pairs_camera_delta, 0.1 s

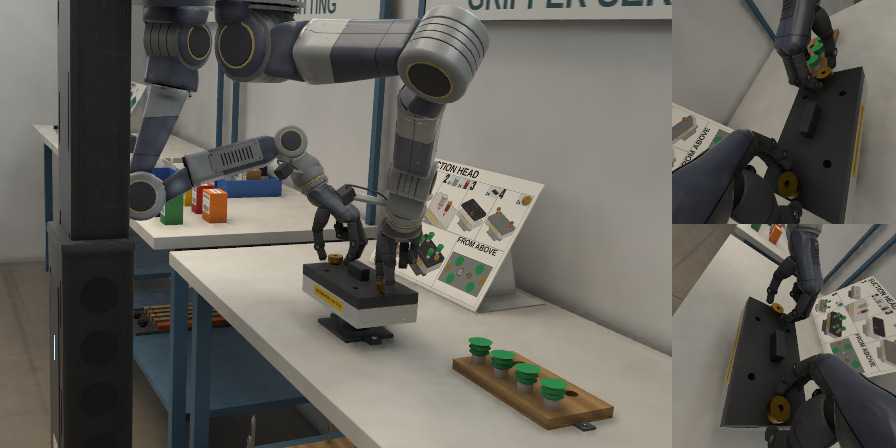R 88 104 1425, -6 98 20, -4 -20 98, 37, tips 15 20 124, 23 72 125, 6 73 125, -10 40 66, -21 39 59. L 0 62 1597, -6 98 21, -95 -12 28, 37, tips 15 -21 124, 24 -73 125, 6 -74 125, -10 -40 66, -21 -39 60. Base. Camera 514, 6 -98 -21

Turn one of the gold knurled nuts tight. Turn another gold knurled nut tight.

R: position x=-2 y=-1 z=+0 rotation rx=+0.9 ry=-9.8 rz=-1.7 thumb thumb_x=-1 thumb_y=+0 thumb_z=+0 index index_x=+0 index_y=+0 index_z=+0 middle middle_x=+0 middle_y=+1 middle_z=+0 ring ring_x=+0 ring_y=+0 ring_z=+0 little little_x=+0 little_y=+0 little_z=+0 | L: position x=+0 y=-1 z=+0 rotation rx=+0.9 ry=-9.2 rz=-2.2 grip=+1 thumb thumb_x=+0 thumb_y=+0 thumb_z=+0 index index_x=+0 index_y=+0 index_z=+0 middle middle_x=+0 middle_y=+0 middle_z=+0 ring ring_x=+0 ring_y=+0 ring_z=+0 little little_x=+0 little_y=+0 little_z=+0 | base forward=+0 left=+0 turn_left=+0.0
